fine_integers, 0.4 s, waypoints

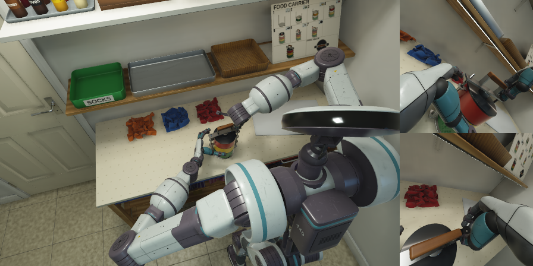R 535 -3 1020, -1 -1 -100, 74 -67 0, 19, tips 22 37 153, 34 76 154, 9 78 155. L 510 131 944, 20 -95 -25, -98 -20 0, 119, tips 21 30 142, 30 -146 143, 6 -147 144. Base. Camera -160 389 2036, 56 -14 -81, -27 -96 -2
53518,-316,101979,28695,12680,-184,1913,2154,3744,15316,3410,7612,15416,901,7783,15464,51003,13145,94426,15634,-12761,12100,11900,2126,3031,14218,2983,-14625,14314,578,-14698,14419,0,0,0

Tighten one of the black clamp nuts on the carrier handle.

53486,-390,101954,28678,12749,-181,438,2341,6303,14502,3214,6539,15123,819,6494,14951,51038,12567,94195,15668,-12779,12058,11900,2145,3037,14240,2981,-14545,14300,571,-14713,14415,0,0,-1
